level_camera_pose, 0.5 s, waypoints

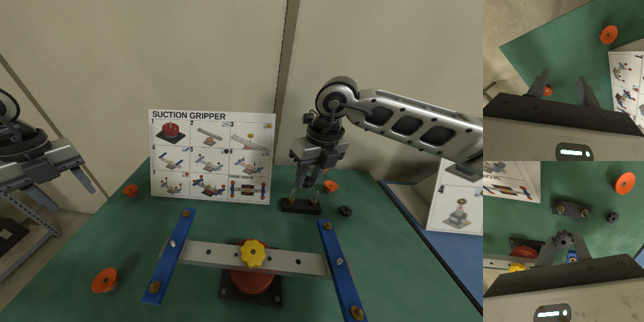R 169 294 300, 0 100 1, 96 0 27, 35. L -382 284 239, 0 100 0, 65 0 76, 54. Base. Head 5 38. Camera 455, 0 61 79, 100 0 0
R542573325500600501596500527035 L405571310500600500565500576054 B500500500 E500500

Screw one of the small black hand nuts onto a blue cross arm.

R519566297500600501583500556019 L404571310
